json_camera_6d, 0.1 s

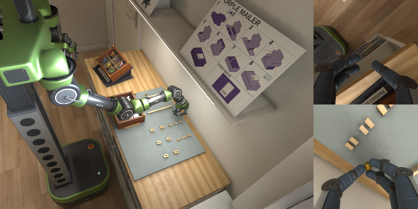R 160 67 1481, -7 55 83, -96 -28 10, 3, tips 0 -9 145, 12 15 146, -12 6 146. L -645 -348 1645, -11 66 75, 33 -68 65, 22, tips 0 20 145, 12 -19 146, -12 -19 147. Base. Camera 1982, 11 -65 -75
{"right": {"position": [0.160, 0.067, 1.481], "rotation": [-0.284, 0.787, -0.548, -0.956, -0.276, 0.098], "gripper": 0.003, "thumb": [0.000, -0.009, 0.145], "index": [0.012, 0.015, 0.146], "middle": [-0.012, 0.006, 0.146]}, "left": {"position": [-0.645, -0.348, 1.645], "rotation": [-0.936, -0.320, 0.144, 0.334, -0.684, 0.648], "gripper": 0.022, "thumb": [0.000, 0.020, 0.145], "index": [0.012, -0.019, 0.146], "middle": [-0.012, -0.019, 0.147]}, "base": [0.000, 0.000, 0.000]}

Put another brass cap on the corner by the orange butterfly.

{"right": {"position": [0.110, 0.032, 1.477], "rotation": [-0.283, 0.786, -0.549, -0.956, -0.276, 0.097], "gripper": 0.000, "thumb": [0.000, -0.008, 0.144], "index": [0.012, 0.012, 0.146], "middle": [-0.012, 0.006, 0.145]}, "left": {"position": [-0.646, -0.348, 1.645], "rotation": [-0.937, -0.319, 0.144, 0.333, -0.684, 0.649], "gripper": 0.021, "thumb": [0.000, 0.019, 0.146], "index": [0.012, -0.019, 0.146], "middle": [-0.012, -0.018, 0.146]}, "base": [0.000, 0.000, 0.000]}
